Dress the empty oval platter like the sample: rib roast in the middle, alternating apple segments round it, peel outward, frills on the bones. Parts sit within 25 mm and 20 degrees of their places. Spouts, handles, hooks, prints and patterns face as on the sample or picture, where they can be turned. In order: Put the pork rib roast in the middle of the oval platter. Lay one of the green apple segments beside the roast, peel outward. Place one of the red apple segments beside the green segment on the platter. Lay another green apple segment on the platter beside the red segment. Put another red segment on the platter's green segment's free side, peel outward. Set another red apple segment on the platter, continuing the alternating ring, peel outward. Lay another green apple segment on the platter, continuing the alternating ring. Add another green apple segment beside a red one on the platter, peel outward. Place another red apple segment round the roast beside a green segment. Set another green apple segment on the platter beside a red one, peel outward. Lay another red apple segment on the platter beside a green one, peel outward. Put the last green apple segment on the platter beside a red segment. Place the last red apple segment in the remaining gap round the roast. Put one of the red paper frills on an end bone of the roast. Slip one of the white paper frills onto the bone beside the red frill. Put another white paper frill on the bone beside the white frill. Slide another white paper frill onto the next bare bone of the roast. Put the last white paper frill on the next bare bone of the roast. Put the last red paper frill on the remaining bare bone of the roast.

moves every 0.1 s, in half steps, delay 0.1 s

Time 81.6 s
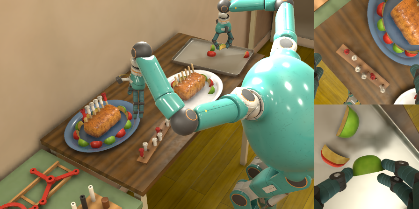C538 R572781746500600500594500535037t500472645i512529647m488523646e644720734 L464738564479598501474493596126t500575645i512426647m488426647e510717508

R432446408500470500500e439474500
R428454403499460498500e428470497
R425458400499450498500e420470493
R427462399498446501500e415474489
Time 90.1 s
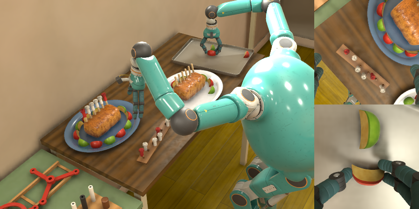C538 R559789749500600500599500490038t500472645i512524646m488530647e631720735 L464738564479598501474493596126t500575645i512426647m488426647e510717508

R500444425500492500500
R497454396500482500500e504478492
R497464375500470500500e493476492
R494474368499456498500e481474491
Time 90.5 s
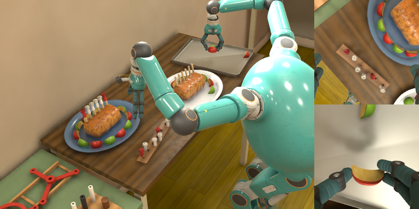C538 R558778731500600500600500500038t500471645i512523646m488530647e632715734 L464738564479598501474494596126t500575645i512426647m488426647e510717508

R494478366499448498500
R490484367497446499500
R488490368498446501500
R486494368498446501500e428474478
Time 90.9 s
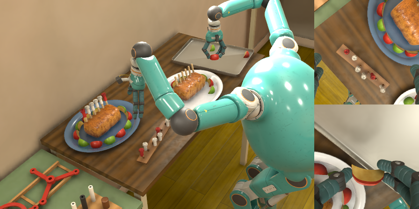C538 R556773701500600500593500537038t500471645i512523646m488530647e621710731 L464738564479598501474494596126t500575645i512426647m488426647e510717508

R484496367497446499500e415470470
R481500366499446498500
R475506367498446501500
R468520372498450501500
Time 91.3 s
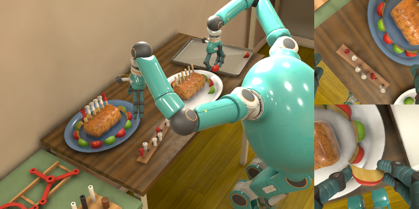C538 R553773672500600501570499571038t500471645i512523646m488530647e601705723 L464738564479598501474493596126t500575645i512426647m488426647e510717508

R463534380498458501500e387500433
R457552409498474501500e403514438
R456566440498486501500e424526452
R470566470e451534476
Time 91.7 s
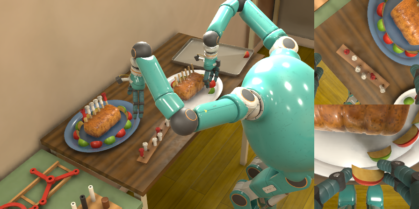C538 R544782650500600501549499587038t500471645i512523646m488530647e579707710 L464738563479598501474493596126t500575645i512426647m488426647e510717508

R482554491e472530490
R491536499
R498518501t500505499m500493499
R500508500500500500500t500502500m500498500
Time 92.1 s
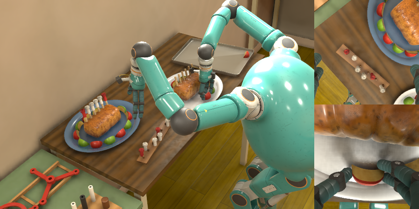C538 R540792647500600500548500588038t500471645i512523646m488530647e575712709 L464738564479598501474493596126t500575645i512426647m488426647e510716508

R501504502t500499500i500501500m500501500
Rt500498500i500502500m500502500
Rt500498500i500503500m500502500
hold
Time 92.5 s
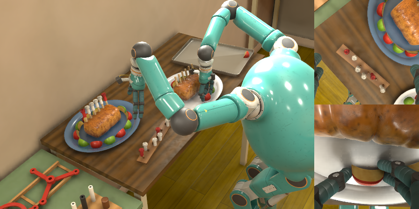C538 R540792647500600500548500588042t500469645i512524646m488532647e575712709 L464738564479598501474493596126t500575645i512426647m488426647e510716508

hold
hold
R500494500
R502484499
R507464502i500503501m500499500
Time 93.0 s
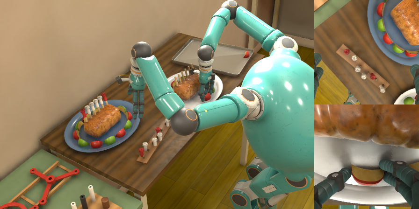C538 R541792647500600500548500588043t500469645i512526646m488533647e575712709 L464738564479598501474493596126t500575645i512426647m488426647e510716508

R516446510t500497500i500506501m500501500
R528436531500498500500i500506501
R539436559500496500500
R541448590500492500500e594486561
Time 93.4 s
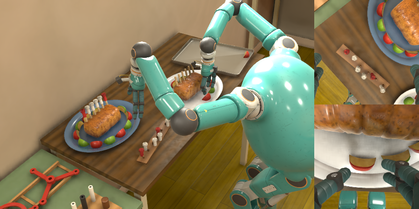C538 R545780652500600500547500588048t500467645i512531647m488533647e586706715 L464738563479598501474493596126t500575645i512426647m488426647e510716508

R536466610500488500500e603502562
R530480623499484498500i500501500e607516561
R522488625499480498500e600524551
R518492626500478500500e594526540
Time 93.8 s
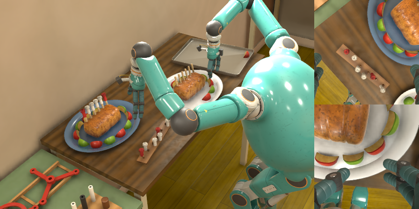C538 R553773676500600499538501592050t500466645i512532647m488533647e609709728 L464738564479598501474493596126t500575645i512426647m488426647e510717508

R517498629502478499500e585528530
R513500628502478499500e572526522
R510502627500478500500e561522515
R508504627500478500500
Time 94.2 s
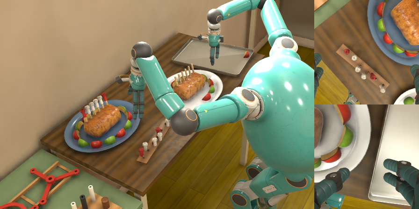C538 R556772704500600499523501597050t500466645i512533647m488533647e626714733 L464738564479598501474493596126t500575645i512426647m488426647e510716508

R508508627502476499500
R504508629502476499500
R504508627500478500500
R504512627501478502500
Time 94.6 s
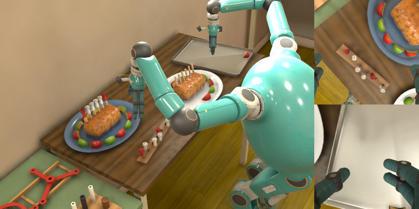C538 R558774732501600499506501600050t500466645i512533647m488533647e631719735 L464738564479598501474493596126t500575645i512426647m488426647e510717508

R503514623503478501500e492508502
R502518613503480501500
R497518593503482501500
R498522559502486499500
